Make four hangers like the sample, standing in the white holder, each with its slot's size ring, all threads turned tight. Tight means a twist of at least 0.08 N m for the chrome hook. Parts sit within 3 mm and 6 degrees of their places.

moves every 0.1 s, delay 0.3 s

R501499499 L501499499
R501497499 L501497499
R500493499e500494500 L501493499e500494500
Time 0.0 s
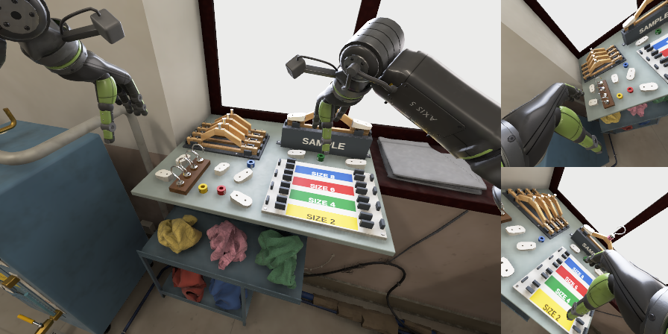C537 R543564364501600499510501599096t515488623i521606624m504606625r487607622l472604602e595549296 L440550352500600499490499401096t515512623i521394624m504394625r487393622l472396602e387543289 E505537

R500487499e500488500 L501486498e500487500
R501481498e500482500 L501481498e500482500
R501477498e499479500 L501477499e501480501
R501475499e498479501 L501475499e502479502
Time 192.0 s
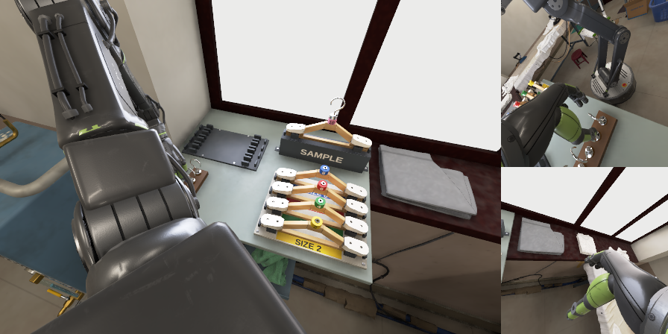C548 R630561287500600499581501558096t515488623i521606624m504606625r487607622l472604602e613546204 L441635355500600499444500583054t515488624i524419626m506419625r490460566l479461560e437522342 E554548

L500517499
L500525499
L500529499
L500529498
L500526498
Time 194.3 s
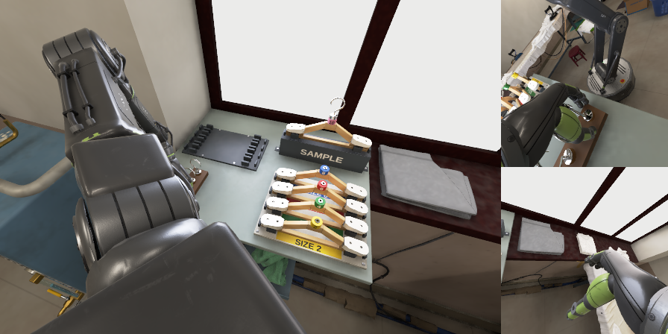C548 R630561287500600499581501558096t515488623i521606624m504606625r487607622l472604602e613546204 L441655355500600499444500583038t515480624i524427626m506427625r490460566l479461560e432541345 E554548

Lt500501500i500502499m500502500
Lt501486495i498509497m500506497r500500499l500500499
Lt503472488i497516494m499513493r500500497l501500497
Lt504466485i497518493m499515492
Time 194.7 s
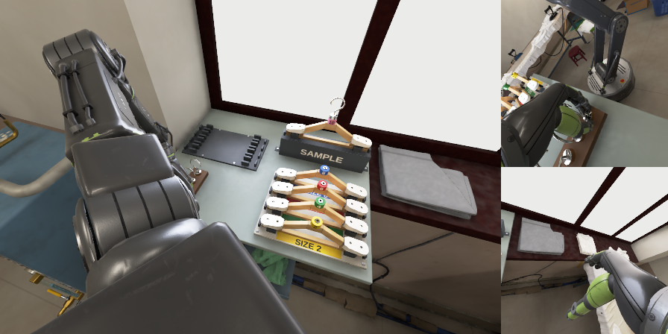C548 R630561287500600499581501558096t515488623i521606624m504606625r487607622l472604602e613546204 L441655355500600499444500583019t515471625i524437626m506437626r490460566l479461560e432541345 E554548

Lr500500497l501499497
Lt504467485i497520492m499516492r500500497
Lt504468486m499516493l500500498
Lt503475490i497516494m500513495r500500497l500500498
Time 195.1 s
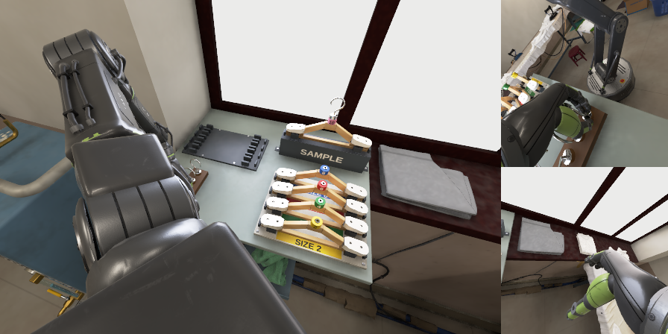C548 R630561287500600499581501558096t515488623i521606624m504606625r487607622l472604602e613546204 L441655355500600499444500583016t515469624i524438626m506438624r490460563l479461557e432541345 E554548

Lt503481494i496513496m501509497l500500498
Lt503482494i496512496r500499497l500499498
L500497498t503485496i497511497m500507497l500499498
L501486498500499500500t502487497i498509497m500506498r500499498l500499498
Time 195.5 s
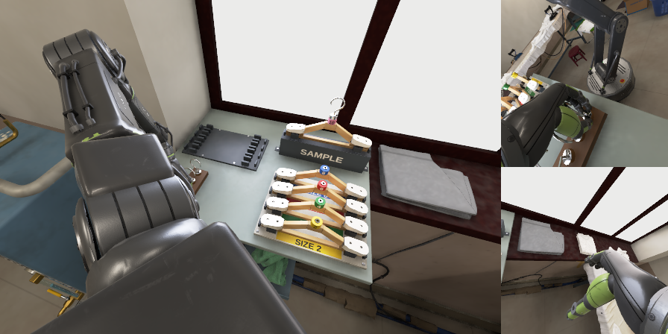C548 R630561287500600499581501558096t515488623i521606624m504606625r487607622l472604602e613546204 L441655355500600499444500583015t514469624i525439625m505439625r490460560l479460554e432541345 E554548

L505474497500496500500t502489497m501504498r500499498
L518466490500487500500t502490498i498507498m501503499l500499499
L532464481500477500500r500499499
L544466477500468499500t501490497r499498499
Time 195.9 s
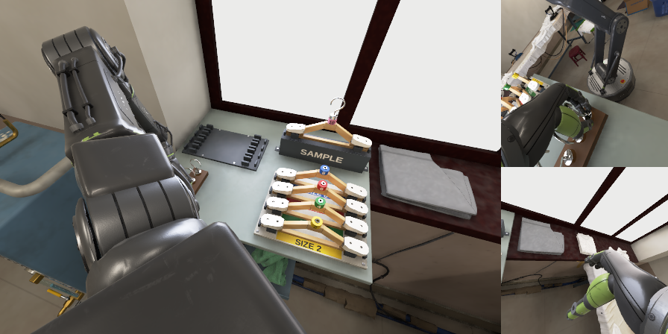C548 R630561287500600499581501558096t515488623i521606624m504606625r487607622l472604602e614546203 L442652354500600499442500582017t515470624i524439626m505439625r490459557l478459552e434535344 E554548

L552470477500462499500t501489497
L556473479500459499500
R499499499 L554477482500459499500
L539484487500469499500t501491497
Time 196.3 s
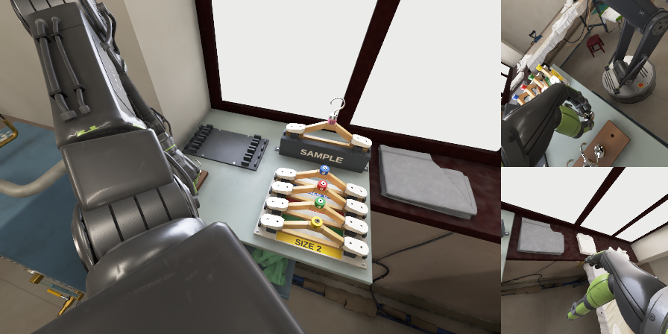C548 R630561287500600499581501558096t515488623i521606624m504606625r487607622l472604602e613546204 L457637347500600499416500554017t515471624i524438626m506439625r490457556l478458551e436517338 E554548

L525490492500481499500
L518493497500487499500t501493498i499507498m500502499
L517494498500488499500t500494499i499506498m500501499r500500501e487505493
L517493497500487499500l501501501e481510490
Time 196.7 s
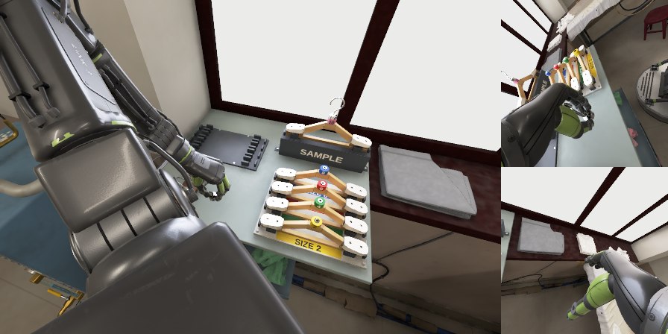C548 R630561287500600499581501558096t515488623i521606624m504606625r487607622l472604602e613546204 L477629341500600499400500505017t515471624i524438626m506439625r490457556l478458551e429512330 E554548

L517493496501487499500
L516493497501487500500t501493498m500501500r500500501
L517494500500487500500e468538486
L518494505500487500500e474542491
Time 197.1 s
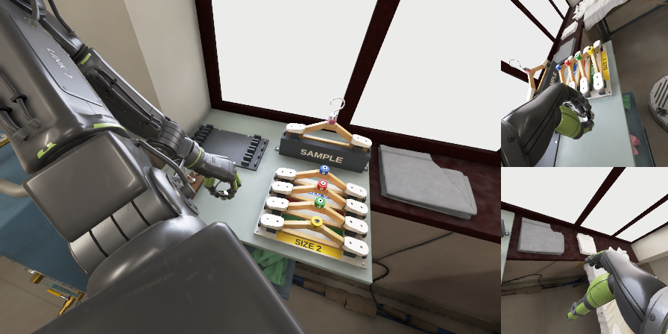C548 R630561287500600499581501558096t515488623i521606624m504606625r487607622l472604602e613546204 L484627340501600499401501485018t515471624i524439626m506439625r490457557l478459551e420517325 E554548

L519494507500487500500e484539498
L519494508501487500500
L519493508501487500500t502492498m500502499
L525493509501483500500
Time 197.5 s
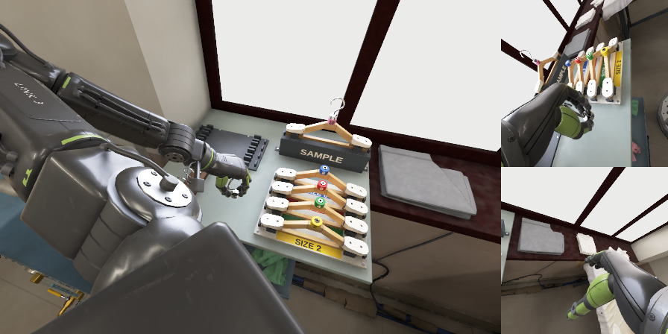C548 R630561287500600499581501558096t515488623i521606624m504606625r487607622l472604602e614546204 L492625341501600499406501466018t515471624i524438626m506438625r490457557l479459552e409534321 E554548

L539492511500474500500i499506498r500500499
L551489511501466500500t502491498i498507498m500503499
L552488503501462500500l500499499
L547488495501461499500
